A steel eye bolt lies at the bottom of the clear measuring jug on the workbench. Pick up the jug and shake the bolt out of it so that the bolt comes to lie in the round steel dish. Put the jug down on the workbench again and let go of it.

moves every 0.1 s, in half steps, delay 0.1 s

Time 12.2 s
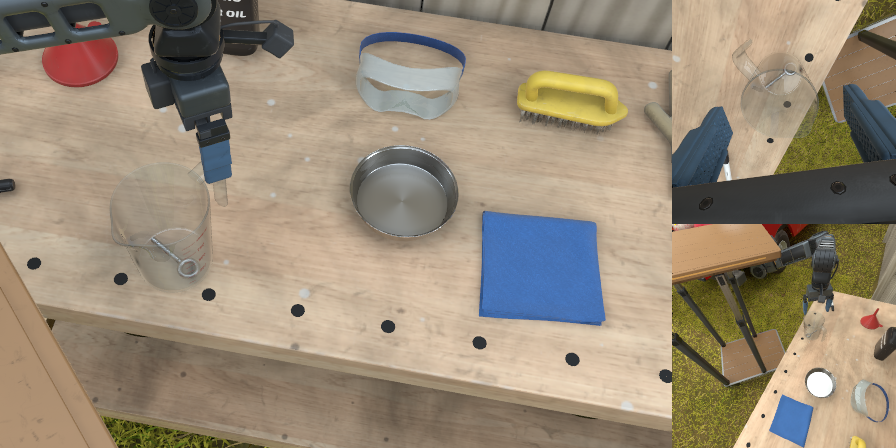C559 R471691394500600500542500409094e386653380

R494540538500462500500
R493544533502464499500
R497544528502464499500
R497544522500466500500
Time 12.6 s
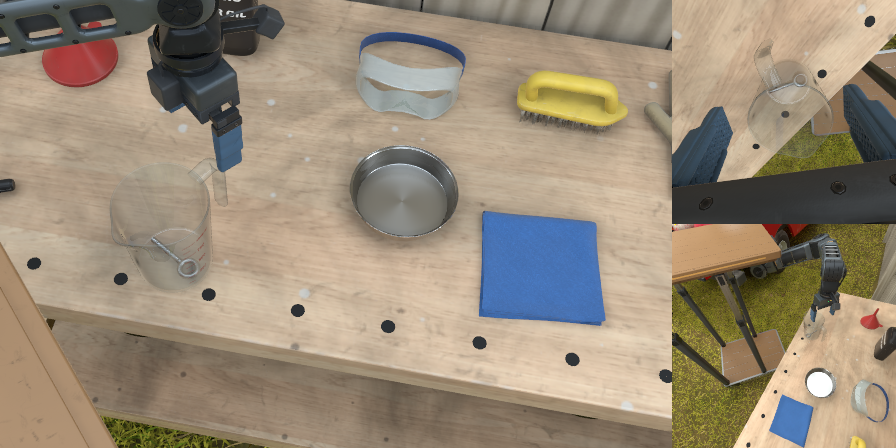C559 R470701402500600500564500424094e385656381

R497536515500472500500
R496526508501482502500
R498514504501490502500
hold
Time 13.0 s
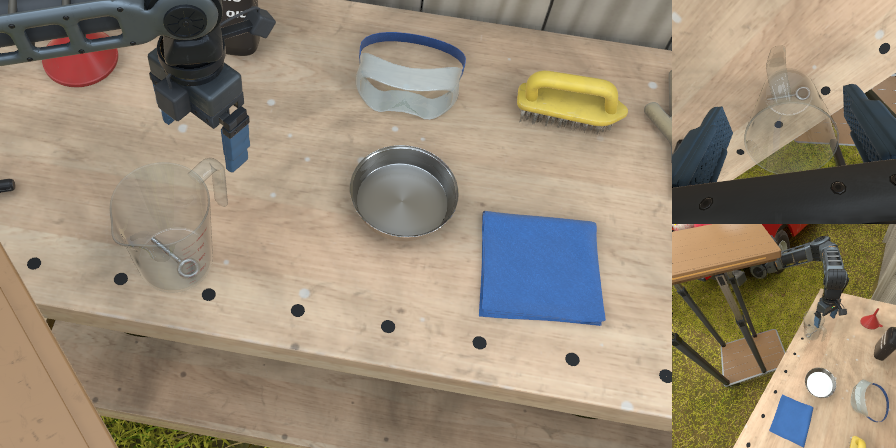C559 R470708405500600500577500436094e384660382

hold
R500496497502500499500
hold
R500496497500500500476
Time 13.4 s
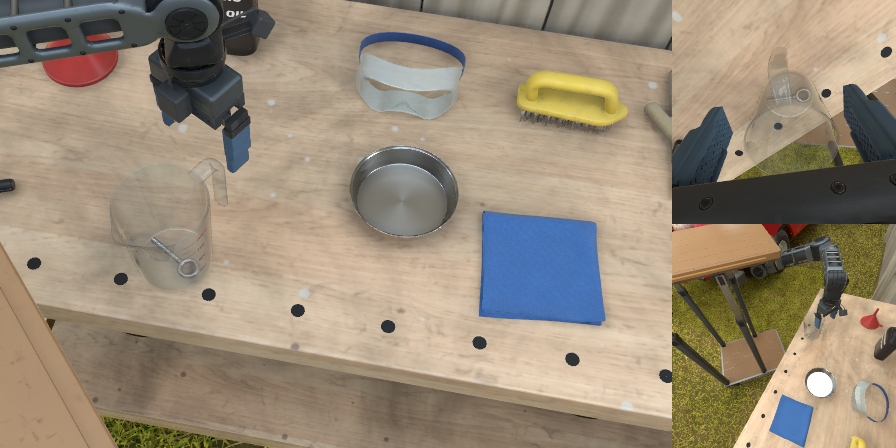C559 R470709406500600500578500437094e384660382

R500504497
R500516500500500500460
R500536503500500500460
R499556506502500499460
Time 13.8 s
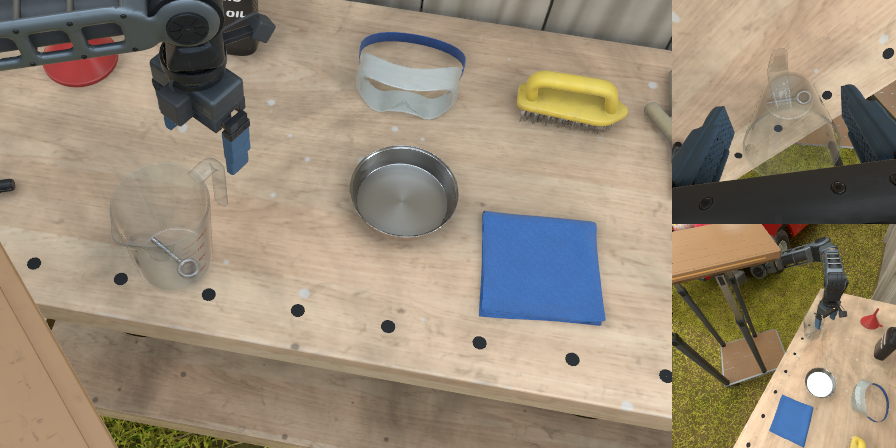C559 R470711406500600500578500437086e384661382

R501564504
R500560500500500500460
R500544497500500500460
R499530498500500500460
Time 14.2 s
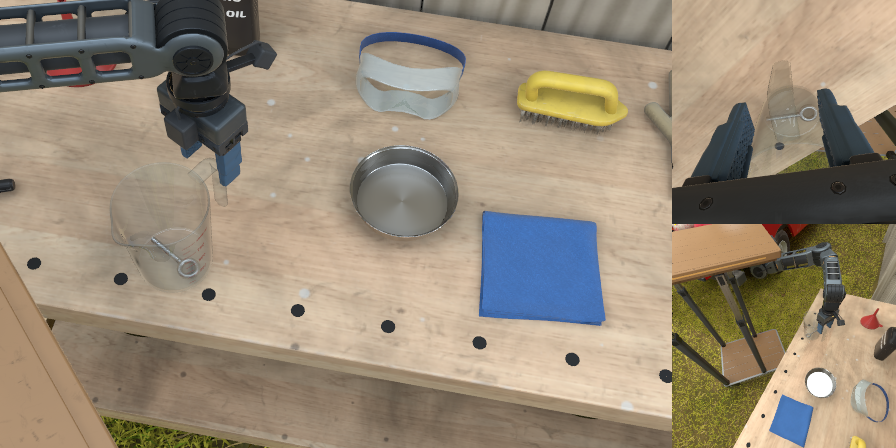C559 R470724407500600500578500437050e383667384

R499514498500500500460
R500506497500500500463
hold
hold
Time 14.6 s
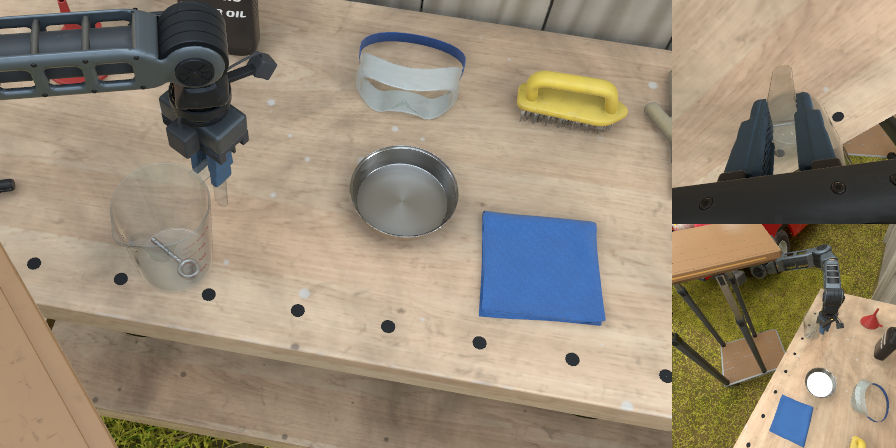C559 R470728407500600500578500437022e383670385

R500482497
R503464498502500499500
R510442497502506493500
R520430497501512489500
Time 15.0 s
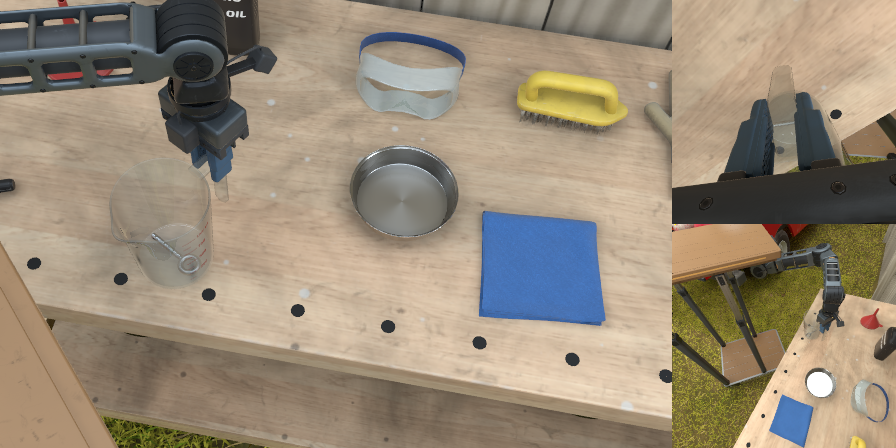C559 R470724407501600501577500437022e383668384

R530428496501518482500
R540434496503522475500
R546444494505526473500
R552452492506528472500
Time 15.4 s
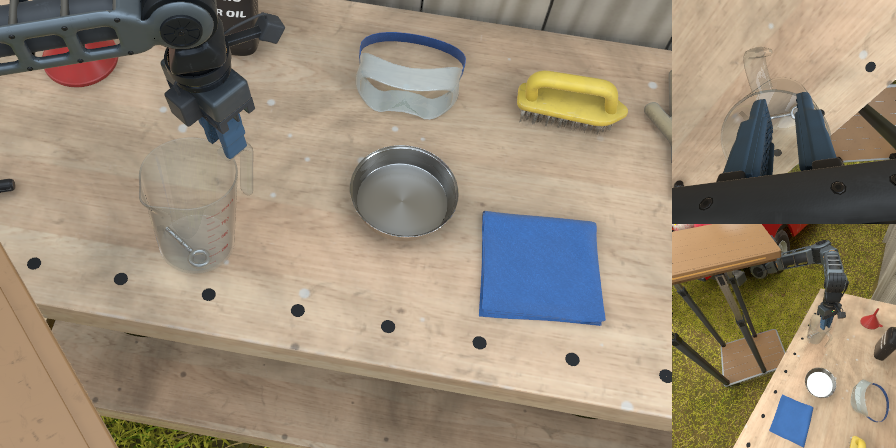C559 R477710407515599501567491427023e382665383

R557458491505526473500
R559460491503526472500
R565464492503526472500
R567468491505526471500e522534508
